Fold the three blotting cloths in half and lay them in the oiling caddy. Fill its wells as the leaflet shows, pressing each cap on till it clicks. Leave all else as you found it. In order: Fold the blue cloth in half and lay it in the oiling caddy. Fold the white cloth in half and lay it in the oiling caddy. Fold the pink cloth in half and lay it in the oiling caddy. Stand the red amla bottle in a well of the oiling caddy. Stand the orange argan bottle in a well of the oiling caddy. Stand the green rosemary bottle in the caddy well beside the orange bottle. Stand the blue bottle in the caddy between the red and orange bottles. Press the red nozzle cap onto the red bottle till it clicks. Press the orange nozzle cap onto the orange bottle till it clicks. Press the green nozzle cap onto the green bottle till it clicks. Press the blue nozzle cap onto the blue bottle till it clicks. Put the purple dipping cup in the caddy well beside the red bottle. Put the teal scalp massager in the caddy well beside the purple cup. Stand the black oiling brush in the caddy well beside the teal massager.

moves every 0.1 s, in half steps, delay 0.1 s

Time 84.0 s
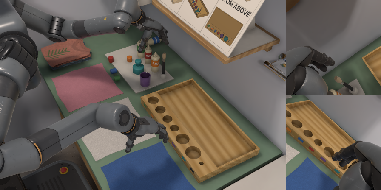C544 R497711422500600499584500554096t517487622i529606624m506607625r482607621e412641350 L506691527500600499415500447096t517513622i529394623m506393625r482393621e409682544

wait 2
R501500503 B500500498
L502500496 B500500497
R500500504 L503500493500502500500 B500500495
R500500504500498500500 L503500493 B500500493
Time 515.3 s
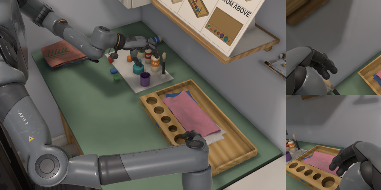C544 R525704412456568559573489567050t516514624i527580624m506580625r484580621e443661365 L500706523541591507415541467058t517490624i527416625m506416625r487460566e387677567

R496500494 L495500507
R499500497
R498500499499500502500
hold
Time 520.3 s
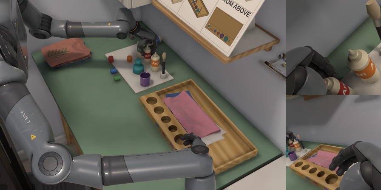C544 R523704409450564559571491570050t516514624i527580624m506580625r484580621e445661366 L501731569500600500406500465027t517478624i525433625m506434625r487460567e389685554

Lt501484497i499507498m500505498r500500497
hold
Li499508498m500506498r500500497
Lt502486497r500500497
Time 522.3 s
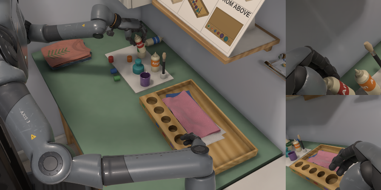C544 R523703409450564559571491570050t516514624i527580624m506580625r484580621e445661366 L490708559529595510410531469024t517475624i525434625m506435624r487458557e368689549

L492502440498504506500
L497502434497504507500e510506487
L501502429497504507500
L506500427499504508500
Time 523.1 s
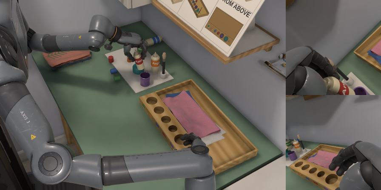C544 R524704409450564559571491570050t516514624i527580624m506580625r484580621e445661366 L491709529520598506406521473024t517475624i525434625m506435624r487458557e373693540

L523502440498504506500
L523504440498504506500e543500481
L525504439497504507500e548494500
L526504442500504506500e552492506
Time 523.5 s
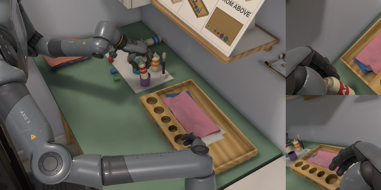C544 R523704409451564559571491570050t516514624i527580624m506580625r484580621e445661366 L495710515516599504404517476024t517475624i525434625m506435624r487458557e382693535

L526506442500504506500e550492499
L527506440498504506500e555488503
L529506441498504506500e559480514
L528508442498504506500e560478507
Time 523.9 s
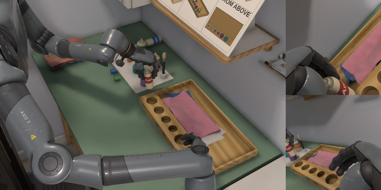C544 R524704409450564559571491570050t516514624i527580624m506580625r484580621e445661366 L501711501511599503403512479024t517475624i525434625m506435624r487458557e394691535

L531508441498504506500e561476499
L531508439498504506500e565472501
L531506441498504506500e566466503
L530508443498504506500e565464501
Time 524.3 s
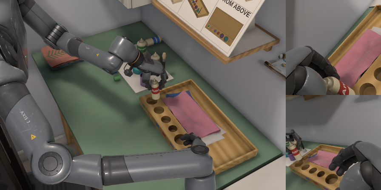C544 R523704409451564559571491570050t516514624i527580624m506580625r484580621e445661366 L507713490507600502402507482024t517475624i525434625m506434624r487458557e408686536

L530508443498504506500e563460494
L529508445e555464482
L530510443497502503500e540474465
L528512442e533482451
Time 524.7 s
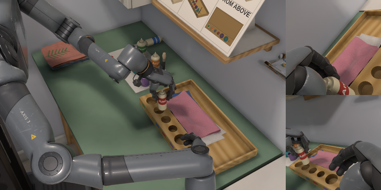C544 R524704409451564559571491570050t516514624i527580624m506580625r484580621e445661366 L514715477503600501401503484024t517475624i525434625m506434624r487458557e421677534

L528512442499504502500
L528512447499504502500
L525510456e526478459
L518508466e523476475
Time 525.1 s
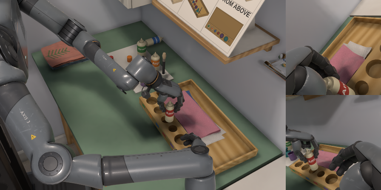C544 R524704409451564559571491570050t516514624i527580624m506580625r484580621e445661366 L521719463500600500401500486024t517475624i525434625m506435624r487458557e428673523

L513506475500502500500e519480484
L506504485e513486490
L502500494
L500498500498500499500
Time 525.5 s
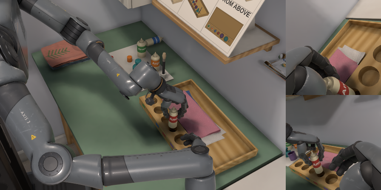C544 R524704409450564559571491570050t516514624i527580624m506580625r484580621e445661366 L523720458500600501401500487024t517475624i525434625m506434624r487458557e433668518

hold
hold
hold
L501500498
L502502496e508492501
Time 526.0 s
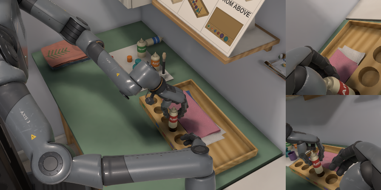C544 R524704409450564559571491570050t516514624i527580624m506580625r484580621e445661366 L523720458500600500401500487024t517475624i525434625m506434624r487458557e433668518

L502504496e510488502
L501506498e508490501
L501508498e508492501
L501510498e507492503
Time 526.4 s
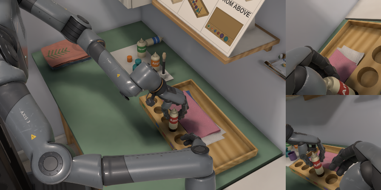C544 R524704409450564559571491570050t516514624i527580624m506580625r484580621e445660366 L523721457500600500401500487024t517475624i525434625m506434624r487458557e434666518

L500510500e506494502
L499510502e506494502
L499512502e502498501
L500512500e499502497
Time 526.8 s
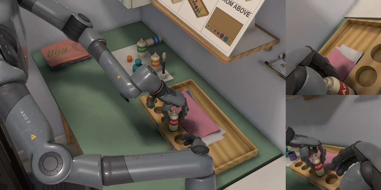C544 R524704409450564559571491570050t516514624i527580624m506580625r484580621e445661366 L523724457500600500401500487024t517475624i525434625m506434624r487458557e435665519

L500512500e500502496
L500512500
L500510500
L500508500e504494502
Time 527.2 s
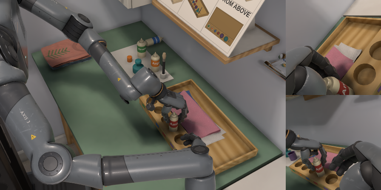C544 R524704409450564559571491570050t516514624i527580624m506580625r484580621e445661366 L523726457500600500401500487024t517475624i525434625m506435624r487458557e435665518

L500506500e509490504
L499504502e507492505
L499502502e503496503
hold
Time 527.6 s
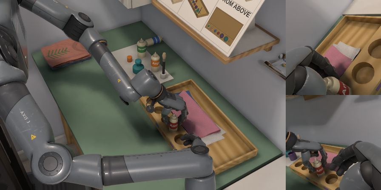C544 R524704409450564559571491570050t516514624i527580624m506580625r484580621e445661366 L523728457500600500401500487024t517475624i525434625m506435624r487458557e436664519

hold
L500502500
L500504500t503484496i499510497m500506498r500499500
L500504500
L500504500
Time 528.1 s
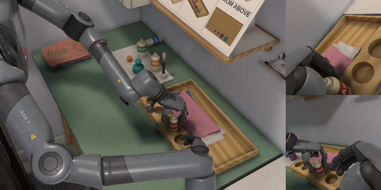C544 R524704409450564559571491570050t516514624i527580624m506580625r484580621e445661366 L523729457500600500401500487024t517475624i525434625m506435624r487458557e436664519

L500504500
L500504500
hold
hold
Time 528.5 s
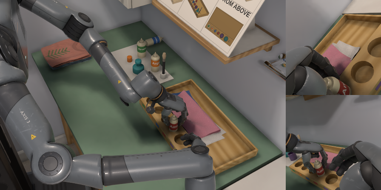C544 R524704409450564559571491570050t516514624i527580624m506580625r484580621e445661366 L523730457500600500401500487024t518475624i525434625m506435624r486457557e436664518

L499502502
L499504502
hold
L500504500
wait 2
Lt501488497i499507498m500504499
L499502502t500496499i500503499m500502499
L499500502t500501500i500499500m500499500
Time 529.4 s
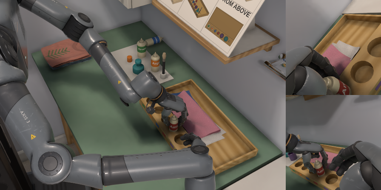C544 R523704409451564559571491570050t516514624i527580624m506580625r484580621e445661366 L523730457500600500401500487024t517475624i525434625m506434624r486457557e436664518

Lt500501500i500499500m500499500
L500500500t500502500i500498500m500498500
L500498500t500502500i500498500m500498500
L498496499t500505500i501493500m500493500r500501501
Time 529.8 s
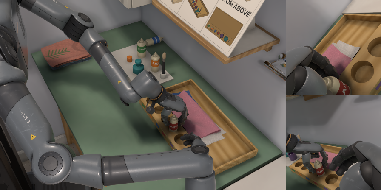C544 R524704409450564559571491570050t516514624i527580624m506580625r484580621e445661366 L523730457500600500401500487028t517477624i525432625m506433625r486457557e436664518

L500492500t500510500i501489500m500489500r500501505
L500488500t500513500i501486500m500485500r500503507
L500480500t500509500r500502507
L500466500m500494500r500501505
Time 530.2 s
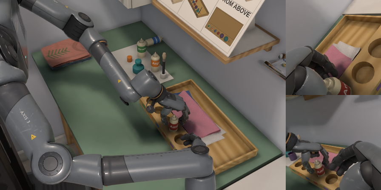C544 R524704409450564559571491570050t516514624i527580624m506580625r484580621e445661366 L523729457500600500401500487043t517483624i526424625m506424625r487458559e436664519

L500454500r500500503
L500452500
L497452501r500500501
L496454505502498496500e508488523
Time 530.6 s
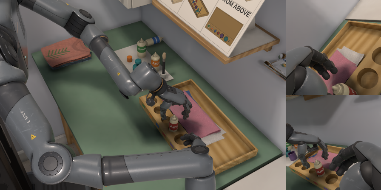C544 R524704409450564559571491570050t516514624i527580624m506580625r484580621e445661366 L523719457500600500401500487058t517490624i527416625m506416625r487460566e437662521

L494456510502496490500
L489458521503496486500
L486464529503496488500
L490480520501496492500
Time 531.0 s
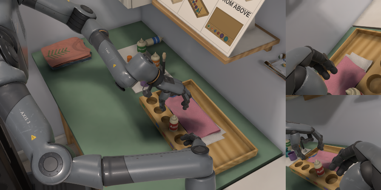C544 R524704409450564559571491570050t516514624i527580624m506580625r484580621e445661366 L522709459507600501401507485058t517490624i527416625m506416625r487460566e438661528

hold
L500500500
L501500498
hold
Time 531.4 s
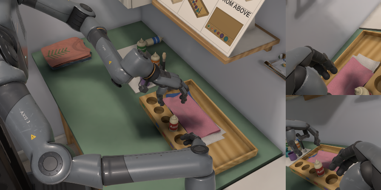C544 R524704409450564559571491570050t516514624i527580624m506580625r484580621e445661366 L521707462511599502402511483058t517490624i527416625m506416625r487460566e437662531

L497500501497502501500
L495502502496502500500
L491504505493502501500e482522508
L490504509489504500500e468538510
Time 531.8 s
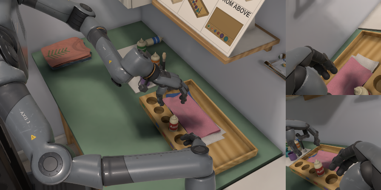C544 R523704409450564559571491570050t516514624i527580624m506580625r484580621e445661366 L521707462510599500402510484058t517490624i527416625m506416625r487460566e437662532

L487504516486506498500e457546515
L487502531484504498500e447550519
L488502549484502496500e438556520
L487502568486498492500e425558519
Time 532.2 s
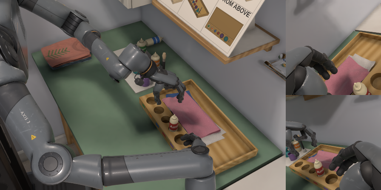C544 R524704409450564559571491570050t516514624i527580624m506580625r484580621e445661366 L518707466511599489401509486058t517490624i527416625m506416625r487460566e428671535

L485502589489494489500e415558517
L483504610495492487500e407554516
L475508628502488486500e401548513
L465510643508484486500e397540509
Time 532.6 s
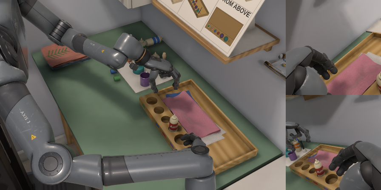C544 R524704409450564559571491570050t516514624i527580624m506580625r484580621e445661366 L516707485519596482403516482058t517490624i527416625m506416625r487460566e409684539

L456512648512484487500e398532506
L448512647516484492500e402522503
L444508637520484493500e411514500
L443506622522484494500e420508500
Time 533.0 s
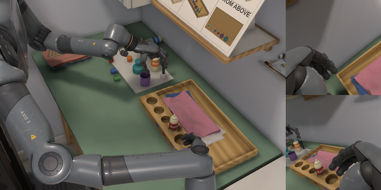C544 R523704409450564559571491570050t516514624i527580624m506580625r484580621e445661366 L509709514529595490407525473058t517490624i527416625m506416625r487460566e387691541

L445504601519488497500e434504499
L455502577515490500500e450502496
L470500552513494501500e468500498
L485500526506496500500
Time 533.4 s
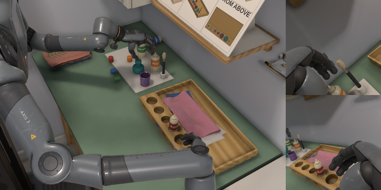C544 R523703409450564559571491570050t516514624i527580624m506580625r484580621e445661366 L496710542532594508412533467058t517490624i527416625m506416625r487460566e372692541

hold
L500500500
hold
hold
